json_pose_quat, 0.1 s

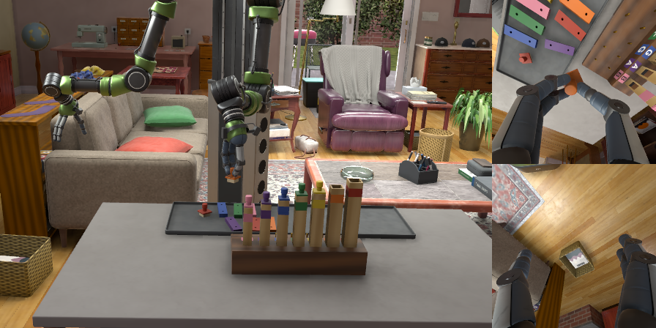R 275 -599 114, 0 0 -100, 100 0 0, 126, tips 0 -75 146, 12 74 147, -12 74 147. L 518 385 217, 0 -3 -100, 51 86 -2, 7, tips 0 11 145, 12 -14 146, -12 -12 146. Base. Camera 1790 1198 722, -81 -49 -31, -53 85 3
{"right": {"position": [0.275, -0.599, 0.114], "rotation": [0.001, -0.707, -0.707, 0.000], "gripper": 0.126, "thumb": [0.000, -0.075, 0.146], "index": [0.012, 0.074, 0.147], "middle": [-0.012, 0.074, 0.147]}, "left": {"position": [0.518, 0.385, 0.217], "rotation": [0.004, 0.265, 0.964, -0.013], "gripper": 0.007, "thumb": [0.000, 0.011, 0.145], "index": [0.012, -0.014, 0.146], "middle": [-0.012, -0.012, 0.146]}, "base": [0.000, 0.000, 0.000]}

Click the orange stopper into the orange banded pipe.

{"right": {"position": [0.274, -0.599, 0.114]}, "left": {"position": [0.515, 0.469, 0.253], "rotation": [0.001, 0.193, 0.981, -0.013], "gripper": 0.000, "thumb": [0.000, -0.002, 0.139], "index": [0.012, -0.002, 0.142], "middle": [-0.012, -0.001, 0.142]}}
